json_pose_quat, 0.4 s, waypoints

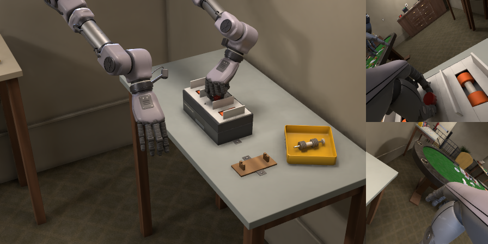R 621 44 167, 0 0 -100, 100 0 0, 96, tips 15 -12 123, 26 105 124, 5 106 125, -16 106 122, -40 102 103. L 379 337 102, 1 2 -100, -29 96 1, 9, tips 14 -29 124, 22 -62 125, 5 -45 63, -12 -42 56, -28 -40 51. Base. Camera 1942 -349 1124, -79 28 -55, 35 94 -2
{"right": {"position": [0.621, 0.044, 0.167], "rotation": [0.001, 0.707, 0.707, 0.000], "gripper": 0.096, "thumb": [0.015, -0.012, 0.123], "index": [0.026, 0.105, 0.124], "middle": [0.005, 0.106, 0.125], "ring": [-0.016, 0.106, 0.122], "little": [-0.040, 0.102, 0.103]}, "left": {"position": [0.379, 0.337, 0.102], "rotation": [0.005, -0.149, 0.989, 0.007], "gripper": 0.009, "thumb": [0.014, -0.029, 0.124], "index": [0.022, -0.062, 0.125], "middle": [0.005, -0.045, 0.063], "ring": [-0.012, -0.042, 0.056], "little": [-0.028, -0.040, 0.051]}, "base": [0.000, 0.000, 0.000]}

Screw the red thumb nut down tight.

{"right": {"rotation": [0.000, 0.707, 0.707, 0.000]}, "left": {"position": [0.378, 0.333, 0.103], "rotation": [0.004, 0.343, 0.939, 0.002], "gripper": 0.000, "thumb": [0.015, -0.032, 0.123], "index": [0.022, -0.059, 0.124], "little": [-0.027, -0.040, 0.051]}}
